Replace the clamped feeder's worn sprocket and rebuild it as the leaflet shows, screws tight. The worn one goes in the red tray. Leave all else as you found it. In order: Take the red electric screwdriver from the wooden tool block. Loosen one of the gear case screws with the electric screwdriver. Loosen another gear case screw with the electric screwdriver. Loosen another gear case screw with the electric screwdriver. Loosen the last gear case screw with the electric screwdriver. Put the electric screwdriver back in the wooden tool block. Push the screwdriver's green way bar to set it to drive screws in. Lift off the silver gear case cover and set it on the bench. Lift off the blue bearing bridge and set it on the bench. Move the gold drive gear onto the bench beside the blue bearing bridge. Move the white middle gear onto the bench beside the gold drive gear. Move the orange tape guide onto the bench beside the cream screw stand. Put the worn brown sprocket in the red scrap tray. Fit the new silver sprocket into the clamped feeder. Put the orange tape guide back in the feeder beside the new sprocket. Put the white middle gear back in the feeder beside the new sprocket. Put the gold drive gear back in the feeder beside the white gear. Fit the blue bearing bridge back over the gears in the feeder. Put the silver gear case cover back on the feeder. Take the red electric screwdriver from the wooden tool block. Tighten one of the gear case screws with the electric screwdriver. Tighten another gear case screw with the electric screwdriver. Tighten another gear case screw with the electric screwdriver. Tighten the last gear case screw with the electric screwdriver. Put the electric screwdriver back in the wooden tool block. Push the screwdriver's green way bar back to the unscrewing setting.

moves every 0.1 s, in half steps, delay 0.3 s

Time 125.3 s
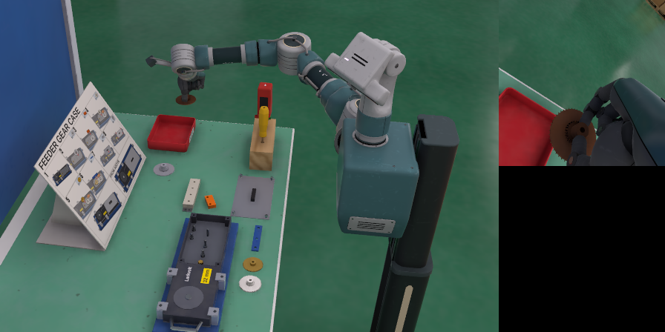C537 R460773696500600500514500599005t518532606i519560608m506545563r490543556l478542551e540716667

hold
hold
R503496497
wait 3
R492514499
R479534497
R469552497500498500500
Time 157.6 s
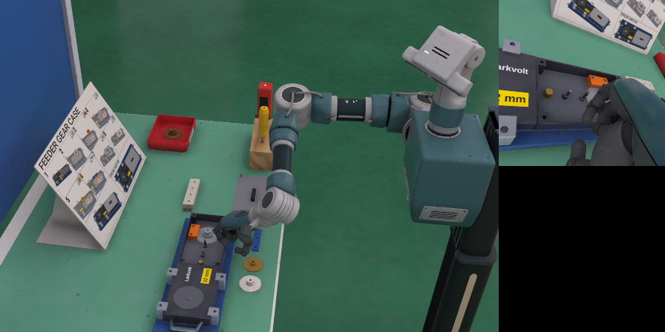C537 R499792545492600497418495557012t517528606i518566608m506543574r490540566l478539560e537726612

R529500469504464495500e500496500
R526504474504464495500
R524510475504466495500
R519522482502478496500
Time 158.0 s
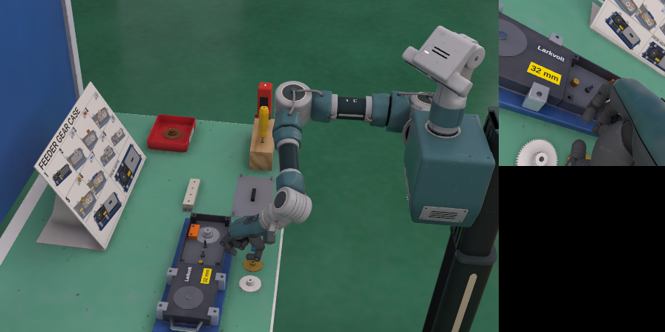C537 R506792538496600498405497532012t517528606i518566608m506543574r490540566l478539560e537724612

R515532485501490498500
R508532491
R503524497
R502512501
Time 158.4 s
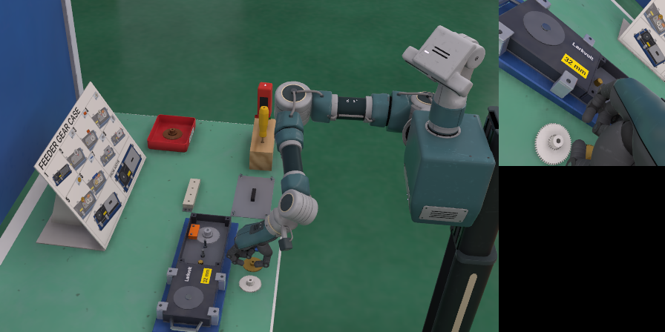C537 R510796534500600500401500512012t517528606i518566608m506543574r490540566l478539560e537724612

hold
hold
R501512498
R501526498
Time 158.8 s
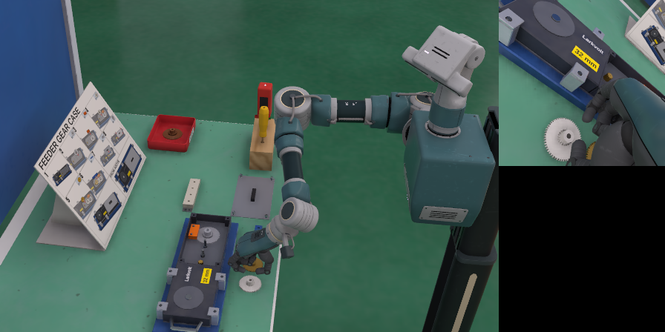C537 R511800533500600500401500511012t517528606i518566608m506543574r490540566l478539560e537727610

R501532498
R501532498
R501524498
R503516499
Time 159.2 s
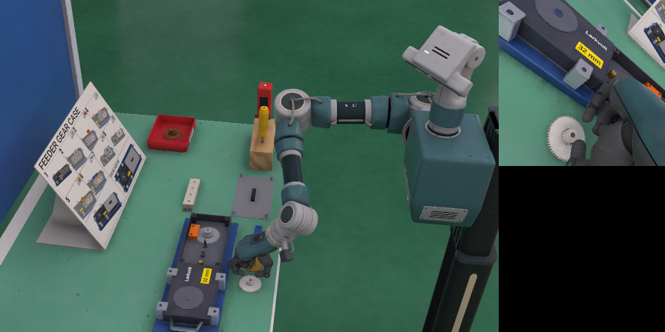C537 R510804533500600500401500512012t517528606i518566608m506543574r490540566l478539560e537729610

R503508499
hold
hold
Rt500502500i500497500
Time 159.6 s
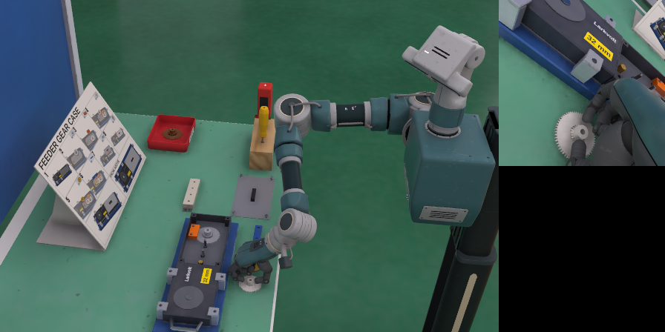C537 R510809533500600500401500512012t517528606i518566608m506543574r490540566l478539560e537732609

Rt500505500i500495500
Ri500495500
Ri501495500
Ri501495500
Rt500498500i500499499
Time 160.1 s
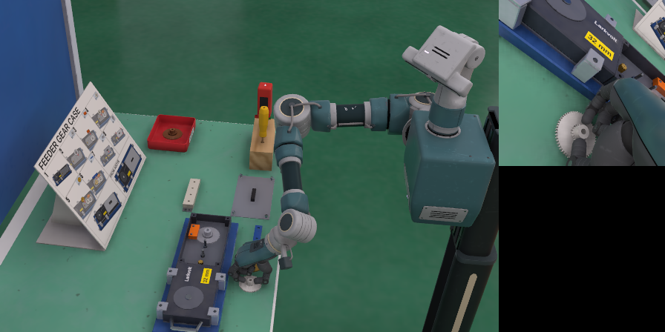C537 R510809533500600500401500512008t517530606i518563608m506543574r490540566l478539560e537732609

Rt501501499i501497498m500500499r500500499l501500499
Rt501505498i501495497m500500497r500500497l501500497
Rt501507497i501494497
Rm500500497r500500497l501500497
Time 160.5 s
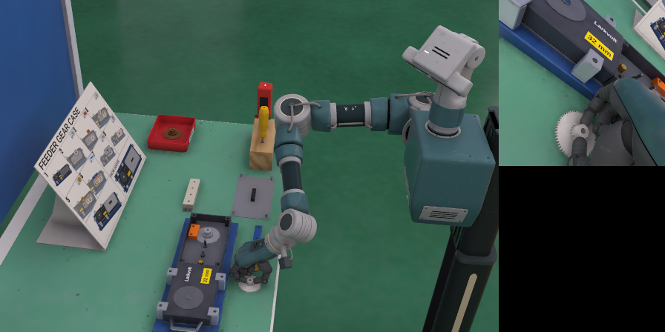C537 R510808533500600500401500512006t517531606i518560608m506543574r490540566l478539560e537732609

Rt501508496i501491496m500500497r500500497l501500497
Rm500500497
Rm500500497r500500497l500500498
Rm500500497r500501497l500500498
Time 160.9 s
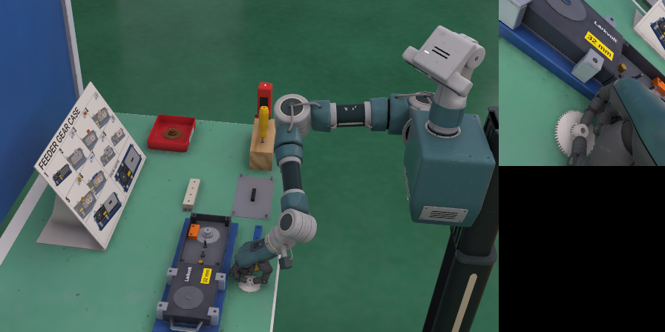C537 R510808533500600500401500512005t517532606i518560608m506543570r490540563l479539556e537732609

R503494499
R503486499m500500497r500501498l500501498
R501478498
R503474499
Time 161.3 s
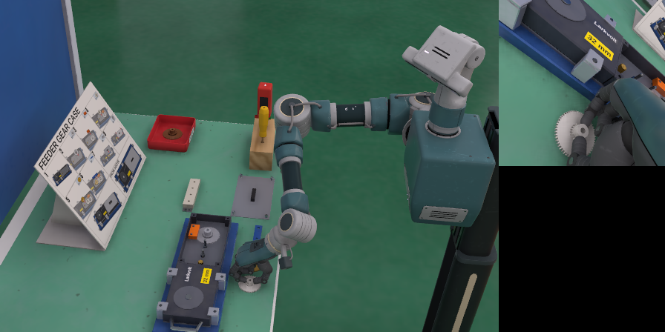C537 R510808533500600500401500512005t517532607i518560608m507544567r490540559l479539553e537732609

R503468499m500501498r499501499l500501499
R501464498
R501464498
R500464500m500501500r500501499l500501499
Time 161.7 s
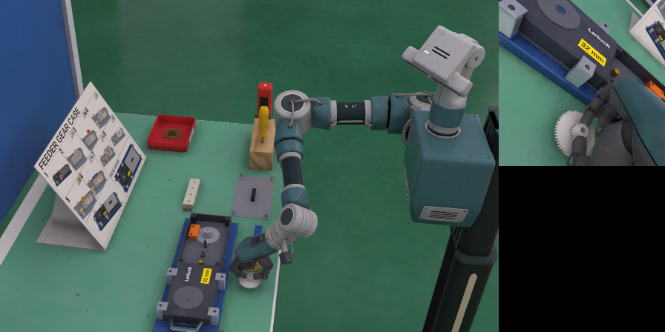C537 R511804533500600500401500512005t517532607i518560608m507544564r490541557l479540552e537730610

R496464505
R487468514
R468480529
R447490547
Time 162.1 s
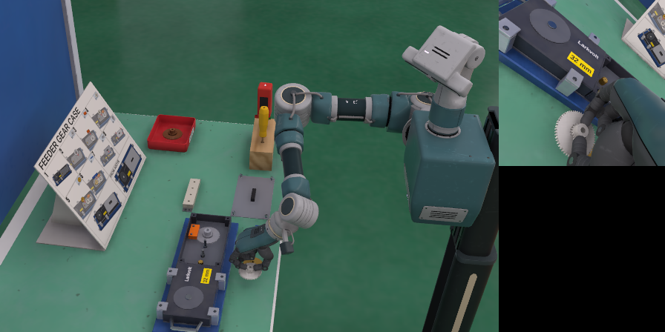C537 R510796533500600500401500512006t517532607i518560608m507545563r490542556l478541551e537725611

R431496564
R423498571
R424498569500500500500
R431498564
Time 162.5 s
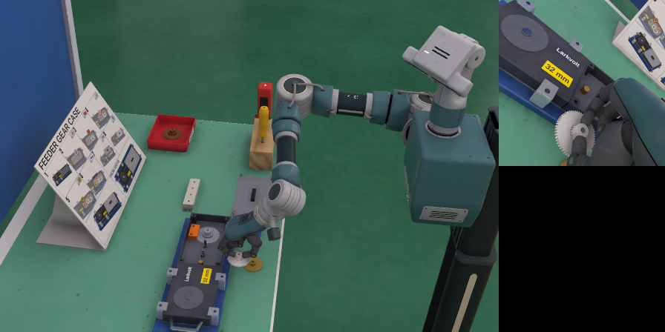C537 R501792541500600500401500512006t517532607i518560608m507545563r490542556l478542551e538722617

R446502548
R464506532
R480512515
R491514507
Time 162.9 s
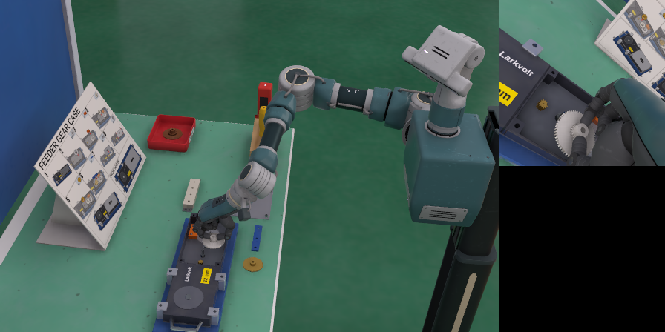C537 R485792557500600500401500512006t517532607i518560608m507545563r490542556l478542551e540721628

hold
R503502499
hold
hold
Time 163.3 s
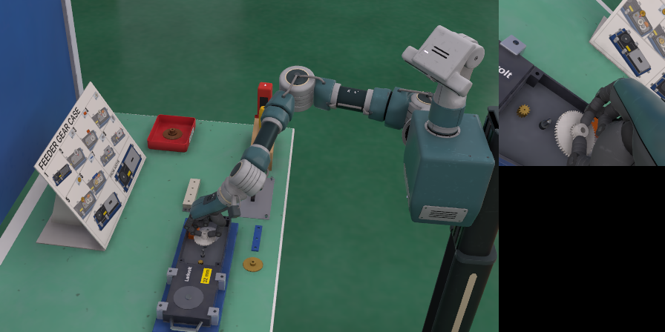C537 R481795560500600500401500512006t518532607i518560608m507545563r490542556l478542551e541722630

R503502499
R503504499
R503506499
R503506497
